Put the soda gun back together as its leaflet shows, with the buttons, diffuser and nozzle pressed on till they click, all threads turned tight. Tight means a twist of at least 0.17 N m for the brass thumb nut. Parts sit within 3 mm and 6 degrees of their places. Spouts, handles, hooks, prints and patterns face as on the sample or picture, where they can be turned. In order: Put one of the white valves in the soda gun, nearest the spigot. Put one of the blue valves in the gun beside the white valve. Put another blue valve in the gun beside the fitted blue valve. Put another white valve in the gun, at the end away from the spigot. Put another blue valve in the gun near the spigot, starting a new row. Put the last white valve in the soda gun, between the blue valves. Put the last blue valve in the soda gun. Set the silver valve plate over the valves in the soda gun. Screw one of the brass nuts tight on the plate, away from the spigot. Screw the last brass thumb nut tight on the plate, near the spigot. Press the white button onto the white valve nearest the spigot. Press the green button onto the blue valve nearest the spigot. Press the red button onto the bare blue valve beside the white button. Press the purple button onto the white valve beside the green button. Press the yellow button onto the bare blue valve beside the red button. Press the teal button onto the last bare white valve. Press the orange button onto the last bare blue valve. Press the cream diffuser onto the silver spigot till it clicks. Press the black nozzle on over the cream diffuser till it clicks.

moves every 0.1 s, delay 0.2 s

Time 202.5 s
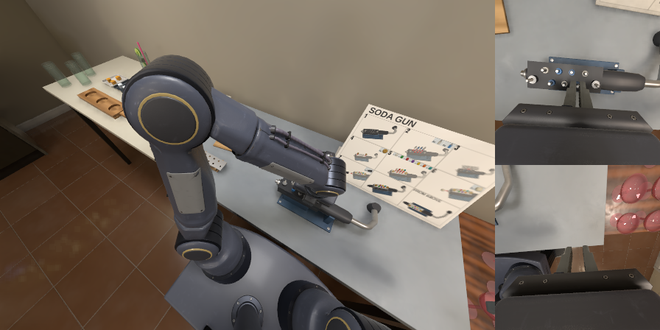C554 R627612238500600500584500445020e569538189 L552630312516595525584500445006e477530297 E533554

hold
L499499500500500500515
hold
hold
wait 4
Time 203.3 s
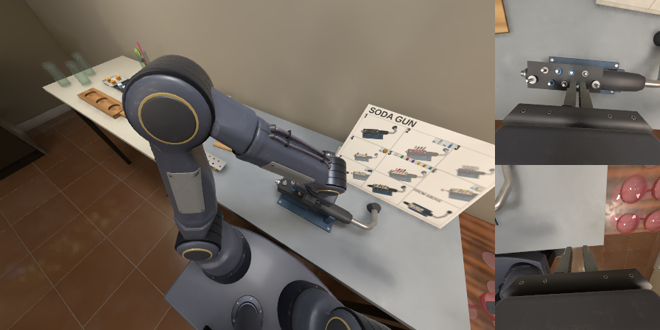C554 R627612238500600500584500445020e569538189 L552630312516596525584500445006e477530297 E533554

hold
hold
hold
L499496500
L499490500
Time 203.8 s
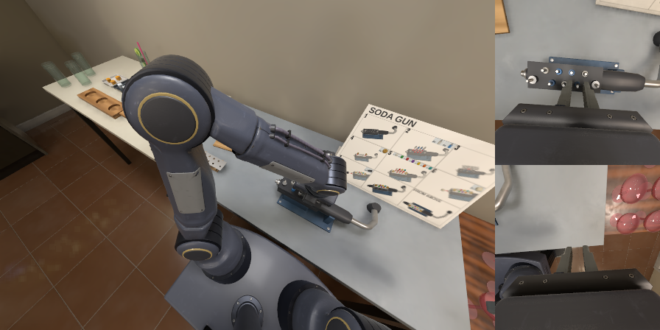C554 R627612238500600500584500445020e569538189 L552630312516596525584500445021e477530297 E533554

L499487500
L499488499
L498491499
hold
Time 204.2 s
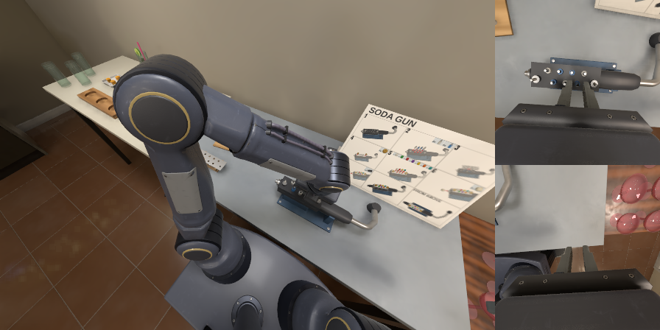C554 R627612238500600500584500445020e569538189 L552625312516596525584500445021e475530297 E533554

hold
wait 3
L499500501
hold
hold
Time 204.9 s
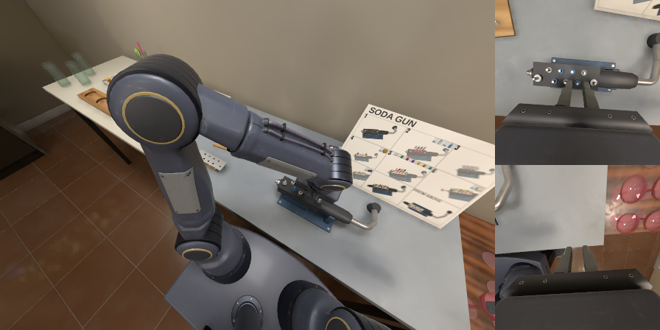C554 R627612238500600500584500445020e569538189 L552624312516596525584500445021e474530297 E533554

hold
L497491501500499500540
L493485503500497500540
L479487511498490499540
L464495520496483499540
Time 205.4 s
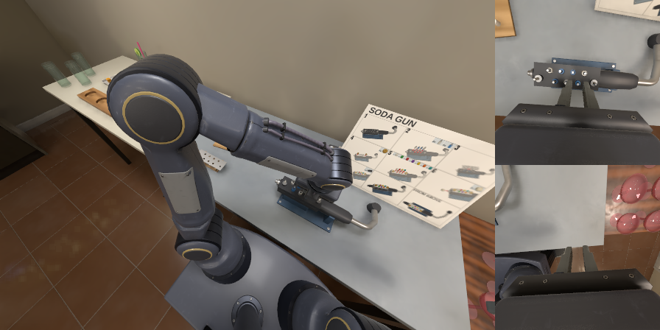C554 R627612238500600500584500445020e568538189 L551622312516596525584500446021e471530297 E533554

L455500525495479499540
L452503527496477499536
L452505526496477499500
L451505527495476499500
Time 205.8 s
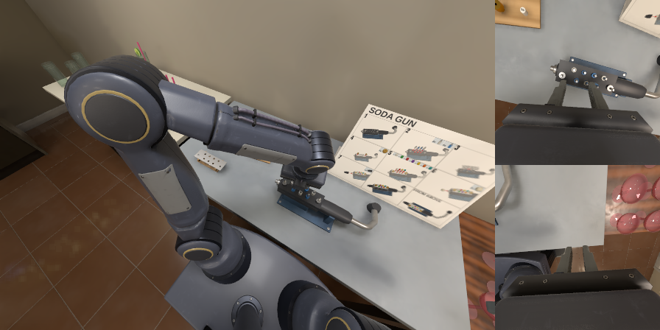C554 R627612238500600500584500445020e569538188 L536620321511597523595496470058e458531297 E533554

L452505527495476500500
L452505527495477500500
L452505526496477499500
L453505526496477499500
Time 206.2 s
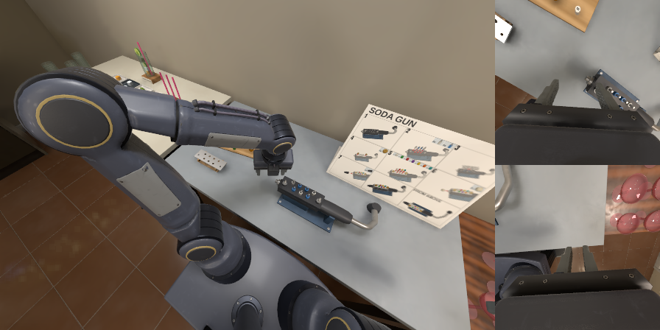C554 R628612238500600500584500445020e569538188 L515623333505598518600494506072e445533295 E533554

L453505526495476500500
L452505527495476500500
L454504526496477499500
L453504527496477499500
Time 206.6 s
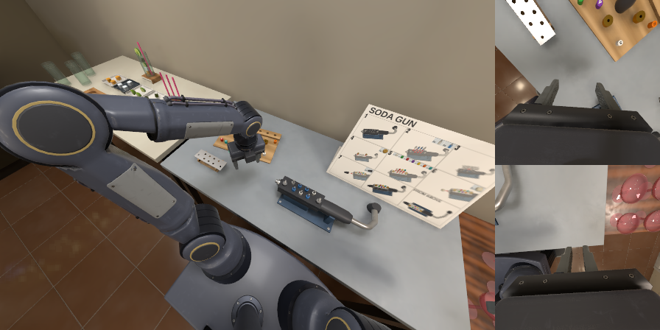C554 R628612238500600500584500445020e569538188 L495625345501599511591494541072e440534292 E533554

L454505526496477500500
L455507526496478500500
L458513524496481499500
L463519521497484499500
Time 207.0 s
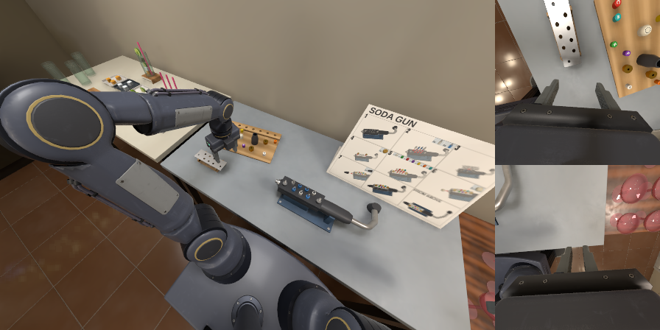C554 R628612238500600500584500445020e569538188 L475627357499600505571497570072e443534293 E533554

L472522516498489500500
L481523511499494500500
L488519506500497500500
L493513504
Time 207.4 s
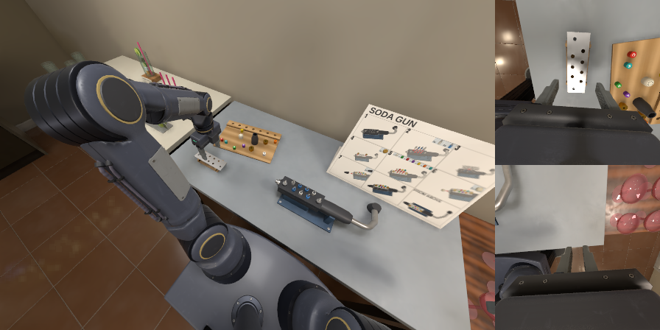C554 R628612238500600500584500445020e569538188 L460636365500600500555500583072e452533302 E533554

L497506501
L499501500
hold
hold
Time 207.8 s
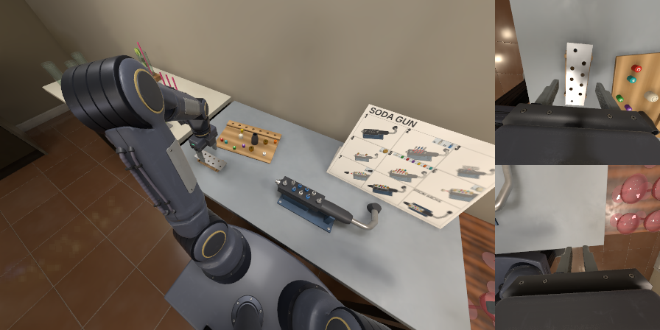C554 R628612238500600500584500445020e569538188 L458641367500600500554500584072e454534306 E533554

hold
hold
L501499499
hold
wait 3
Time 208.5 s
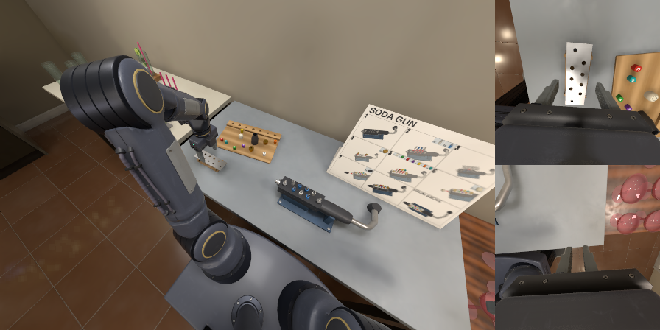C554 R628612238500600500584500445020e569538188 L458641367500600500554500584072e454534305 E533554

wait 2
L500505498
L500512498e509501507
L499517499
L500518499
L499515499500499500500
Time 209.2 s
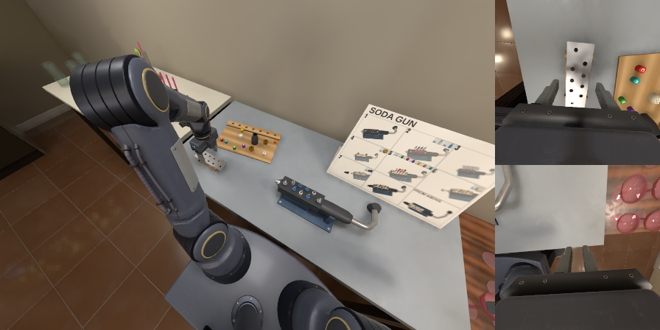C554 R628612238500600500584500445020e569538188 L458645366500600500554500584072e457534308 E533554

L500510499
L500504499
hold
hold
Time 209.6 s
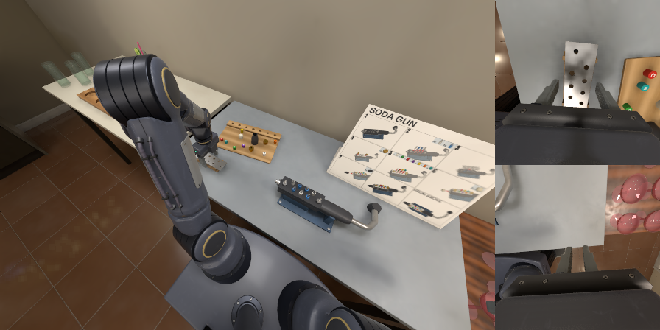C554 R628612238500600500584500445020e569538188 L458650366500600500553500585072e459535312 E533554

L499500500500500500460
L499500500500500500460
L500499499501500500460
L500499499
L500499499500500500460
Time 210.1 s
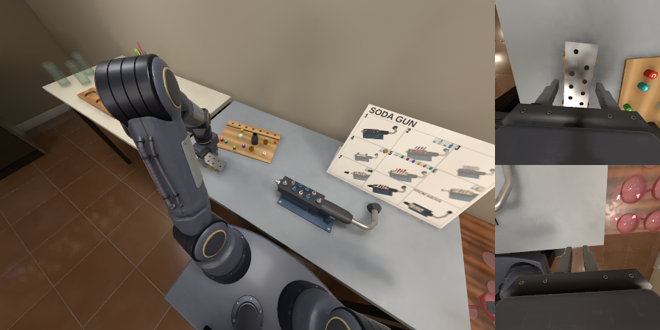C554 R628612238500600500584500445020e569538188 L458650366500600500553500585070e459535312 E533554

L499500500500500500460
L499500500500500500490
L500500499500500500490
L500495499500500500490
